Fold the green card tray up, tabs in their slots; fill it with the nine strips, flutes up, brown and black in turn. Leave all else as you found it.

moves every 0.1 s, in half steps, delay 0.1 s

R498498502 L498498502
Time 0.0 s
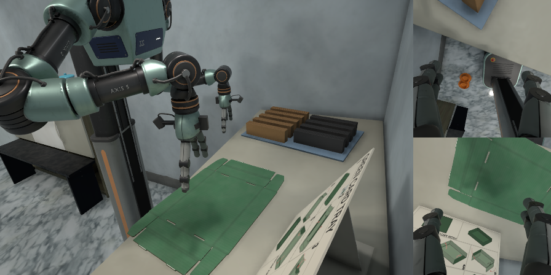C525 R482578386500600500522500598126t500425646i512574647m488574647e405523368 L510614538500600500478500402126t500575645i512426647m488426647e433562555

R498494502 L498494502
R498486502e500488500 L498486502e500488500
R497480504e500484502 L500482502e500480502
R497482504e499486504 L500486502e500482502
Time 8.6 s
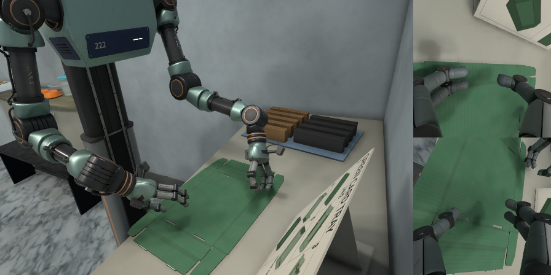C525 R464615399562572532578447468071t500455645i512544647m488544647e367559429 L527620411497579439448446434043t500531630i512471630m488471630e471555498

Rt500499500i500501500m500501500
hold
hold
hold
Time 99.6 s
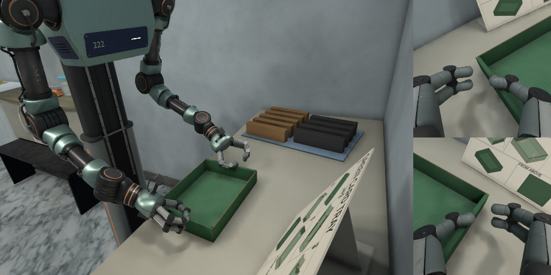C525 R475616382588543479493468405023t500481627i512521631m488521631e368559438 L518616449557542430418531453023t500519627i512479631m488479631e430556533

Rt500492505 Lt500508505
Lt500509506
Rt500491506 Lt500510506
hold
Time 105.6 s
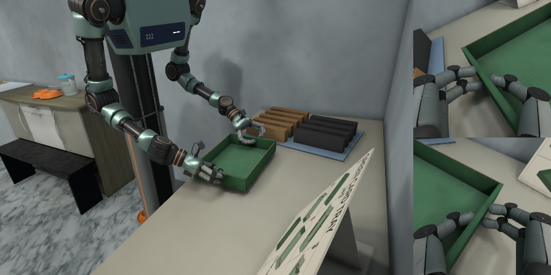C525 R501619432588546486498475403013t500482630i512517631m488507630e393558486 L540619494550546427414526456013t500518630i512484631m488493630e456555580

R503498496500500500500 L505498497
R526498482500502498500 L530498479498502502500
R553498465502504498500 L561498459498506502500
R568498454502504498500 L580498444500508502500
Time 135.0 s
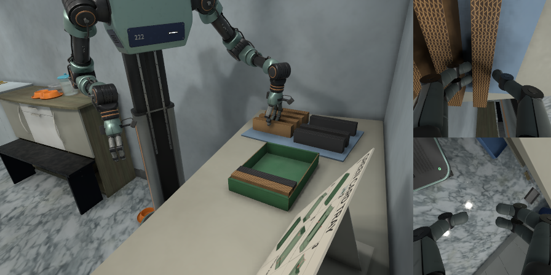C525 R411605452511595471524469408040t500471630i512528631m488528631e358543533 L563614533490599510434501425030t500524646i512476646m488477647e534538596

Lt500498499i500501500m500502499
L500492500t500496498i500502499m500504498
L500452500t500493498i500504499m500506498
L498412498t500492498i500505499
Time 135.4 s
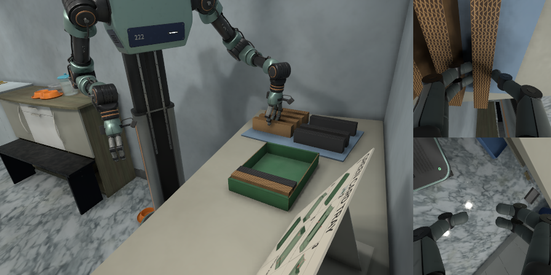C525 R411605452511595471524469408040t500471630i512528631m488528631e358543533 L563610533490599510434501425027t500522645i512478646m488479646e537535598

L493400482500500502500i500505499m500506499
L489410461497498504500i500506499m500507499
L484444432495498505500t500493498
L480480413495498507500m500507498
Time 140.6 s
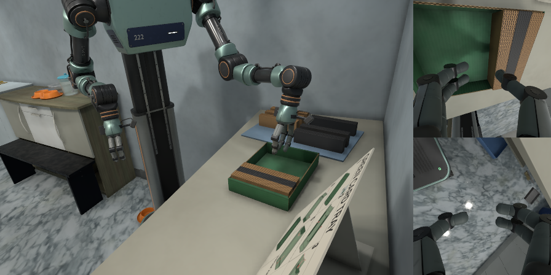C525 R411605452511595471524469408040t500471630i512528631m488528631e358543533 L553602448478597486439475424043t500531646i512470647m488471647e522547523

L575502577502500490500
L575500577502500490500
L575500577502500490500
L575500579502502490500t500499500i500501500
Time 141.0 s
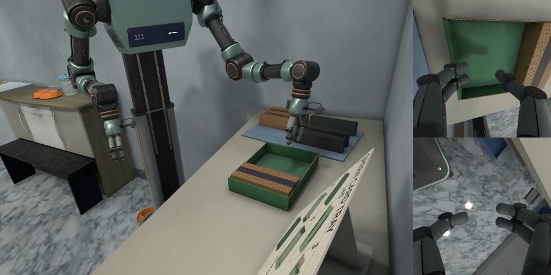C525 R411605452511595471524470408040t500471630i512528631m488528631e358543533 L569602464485598487438481424043t500531646i512470647m488471647e530548536

L576500580502502490500
L577500578502500490500
L577500578502500490500
L575500579502500490500
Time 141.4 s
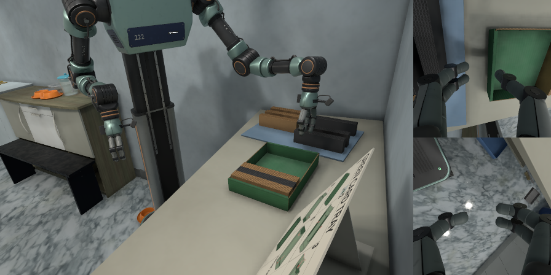C525 R411605452511595471524469408040t500471630i512528631m488528631e358543533 L585603480492599489436486424042t500530646i512471647m488471647e539546548

L575500579502500490500
L575500577502500490500m500501500
L577500578502500490500
L576500580502500488500
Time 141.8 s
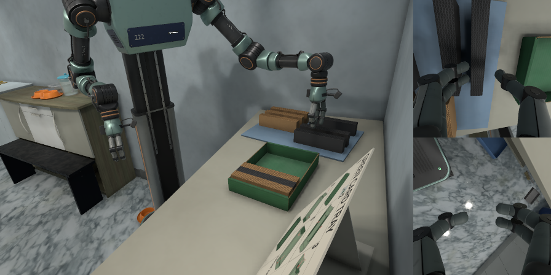C525 R411605452511595471524469408040t500471630i512528631m488528631e358543533 L602603497499599490435491424041t500530646i512471647m488471647e546541559

L575500579502500488500
L575498579502502490500
L575498577502502490500
L573502575502500488500
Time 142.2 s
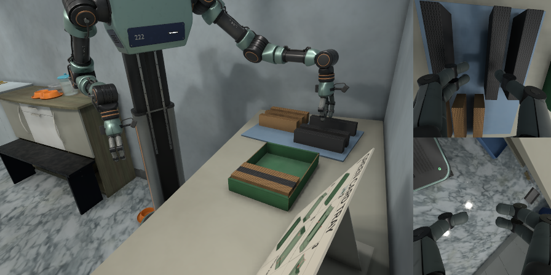C525 R411605452511595471524469408040t500471630i512528631m488528631e358543533 L618604513506599491434497425041t500530646i512471647m488472647e552535566

L565516567502500490500
L554526559501500492500
L530518534
L508506512
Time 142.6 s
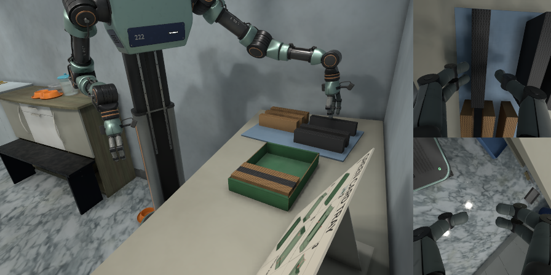C525 R411605452511595471524469408040t500471630i512528631m488528631e358543533 L630608525510599492434501425041t500530646i512471647m488472647e555531566

L498498500500500498500
hold
hold
hold
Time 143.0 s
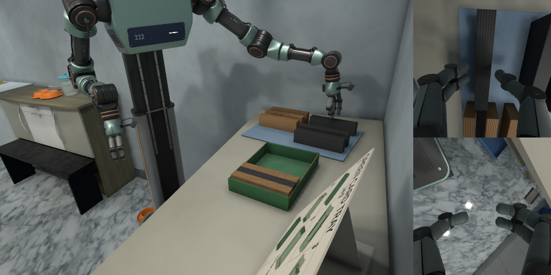C525 R411605452511595471524469408040t500471630i512528631m488528631e358543533 L630608525511599492434501425041t500530646i512471647m488472647e555531566

hold
L496496499
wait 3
L498510500
L498522500
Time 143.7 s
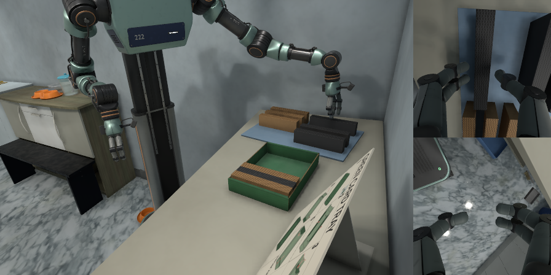C525 R411605452511595471524469408040t500471630i512528631m488528631e358543533 L630608524511599492434502425041t500530646i512471647m488472647e555532565

L496526499
L498520500t500495500i500504500m500505500
L496514499i500505500m500506500
L498506500t500494500i500505500m500506500
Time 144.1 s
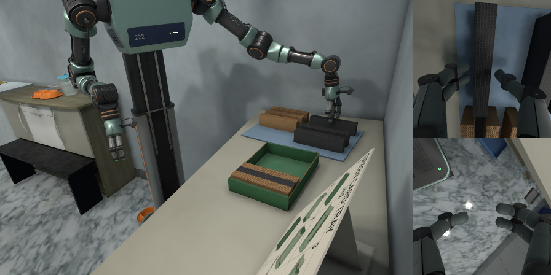C525 R411605452511595471524469408040t500471630i512528631m488528631e358543533 L630614524511599492434501425037t500527646i512473647m488474647e555532562

Lt500495500i500505500m500505500
Lt500498499i500502499m500502499
Lt500495498i500504499m500504498
L498490502t500492497i500505498m500507498
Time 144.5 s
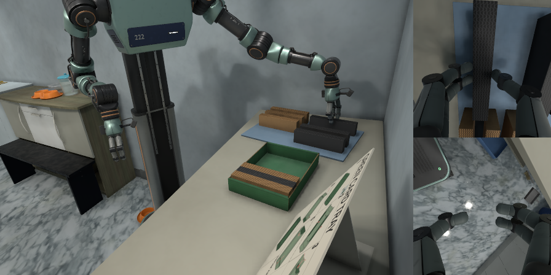C525 R411605452511595471524469408040t500471630i512528631m488528631e358543533 L630614524511599492434501425029t500523646i512477646m488478647e555532562

L498452502t500491497i500506498
L496412501t500492498i500505499
L485398491498500500500i500505499
L470406476498500502500m500507498
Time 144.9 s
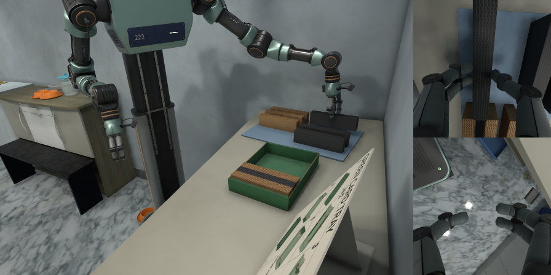C525 R411605452511595471525469408040t500471630i512528631m488528631e358543533 L629603524512599492434502425026t500522645i512478646m488479646e556530570

L448440453497498506500
L431478436495498507500
L423498424495498507500
L419502424495498507500
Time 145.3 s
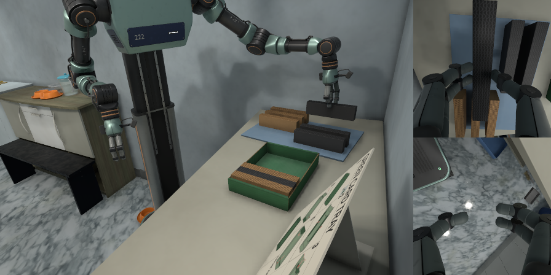C525 R411605452511595471524469408040t500471630i512528631m488528631e358543533 L618593514509599490435498424026t500522645i512478646m488479646e554532572

L419500424495498507500
L420500428495498507500
L422500428495498507500
L420502426494498509500
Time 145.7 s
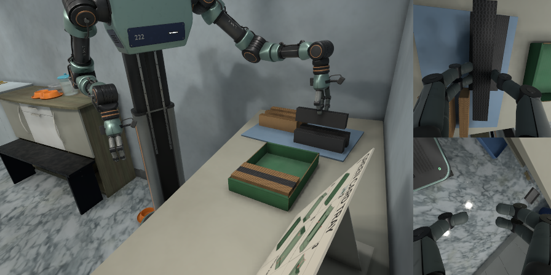C525 R411605452511595471524469408040t500471630i512528631m488528631e358543533 L602594498504599486436492423026t500522645i512478646m488479646e547540565

L422502426493498507500
L422502426493498507500
L420502428495498507500
L422500428495498507500
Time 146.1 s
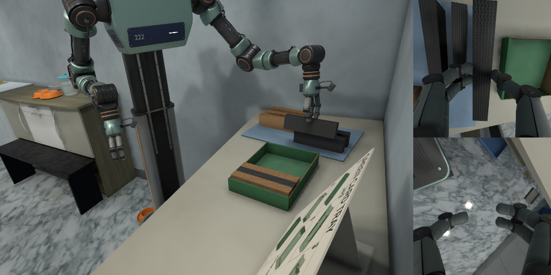C525 R411605452511595471524469408040t500471630i512528631m488528631e358543533 L586595482499598482438485423026t500522645i512478646m488479646e538547555

L420500426495498507500
L420500426495498507500
L420502428495498507500
L420502426495498507500
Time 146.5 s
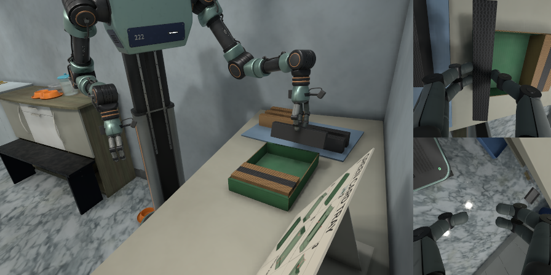C525 R411605452511595471524469408040t500471630i512528631m488528631e358543533 L569596466494597478440479422026t500522645i512478646m488479646e527551543

L420502426495498507500
L422502428495496505500
L424502429493496505500
L427500433493498507500
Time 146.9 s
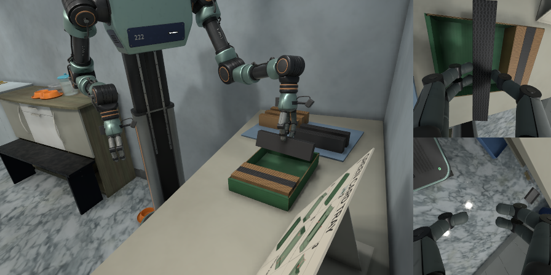C525 R411605452511595471524469408040t500471630i512528631m488528631e358543533 L553596450490596475443474422026t500522645i512478646m488479646e515552530

L453500460
L482498486
hold
hold
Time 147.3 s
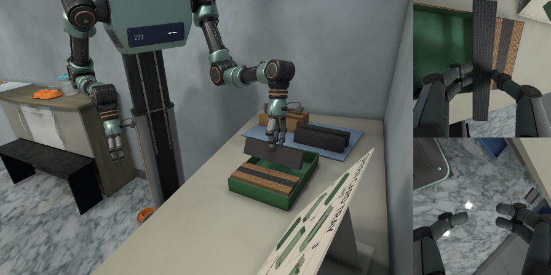C525 R411605452511595471524470408040t500471630i512528631m488528631e358543533 L545597443488595472444471422026t500522645i512478646m488479646e511552527

hold
hold
L502498502
L501500504
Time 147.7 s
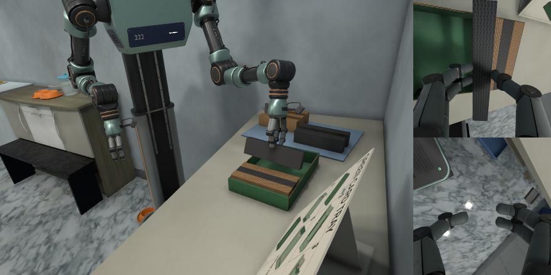C525 R411605452511595471524469408040t500471630i512528631m488528631e358543533 L545597443488595472444470422026t500522645i512478646m488479646e511552527

hold
hold
hold
L500512500
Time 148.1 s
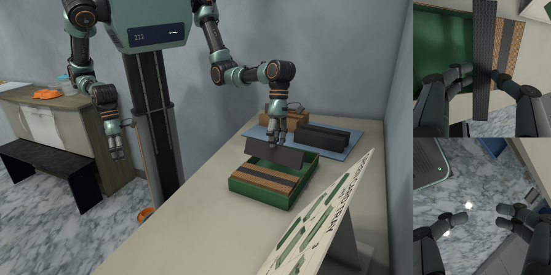C525 R411605452511595471524469408040t500471630i512528631m488528631e358543533 L545597443488595472444470423026t500522645i512478646m488479646e511552527

L503526496502502498500
L503532496
L503528496
L500530500496500497500
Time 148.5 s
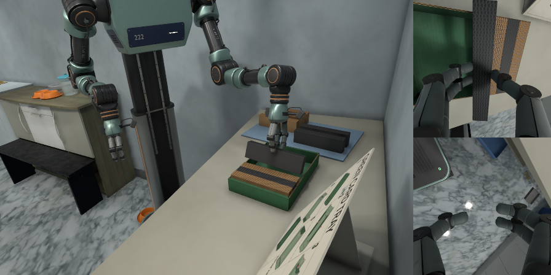C525 R411605452511595471524469408040t500471630i512528631m488528631e358543533 L546602442488596473443472423026t500522645i512478646m488479646e512552526

L498536502495500495500
L491540502493500493500
L489542502494500491500
L492534500
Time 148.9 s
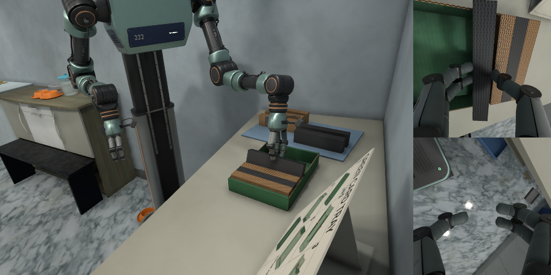C525 R411605452511595471524469408040t500471630i512528631m488528631e358543533 L545610442492595470442471424026t500522645i512478646m488479646e509553528

L494524499t500495498i500504499m500505498
L498510498t500498500i500501500m500502500
L498500498t500501500i500499500m500499500
L496490497t500502500i500498500m500498500
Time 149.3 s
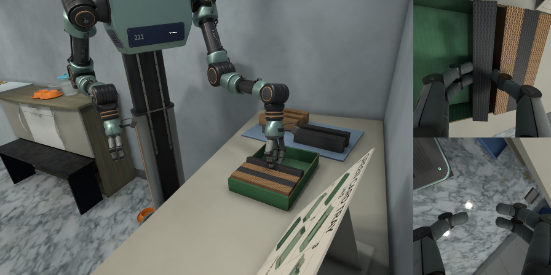C525 R411605452511595471524470408040t500471630i512528631m488528631e358543533 L544615442494595469442472424027t500523645i512478646m488478647e508553528

L494486497t500503500i500496500m500497500
L491484492t500504500i500495500m500496500
L488482486t500506500i500495500m500494500
L492474490
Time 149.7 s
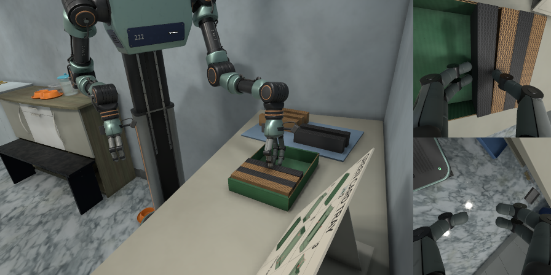C525 R411605452511595471524469408040t500471630i512528631m488528631e358543533 L543613440494595469442472424035t500526645i512474646m488475647e507553526

L496466497i500498500
L501474504
Lt500501500
hold
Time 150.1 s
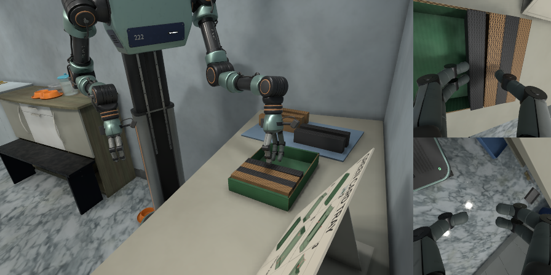C525 R411605452511595471524469408040t500471630i512528631m488528631e358543533 L543608439494595469442472424042t500530645i512471646m488471647e507553526

hold
L509476526502504498500
L522458553505506497500
L536466580509510498500
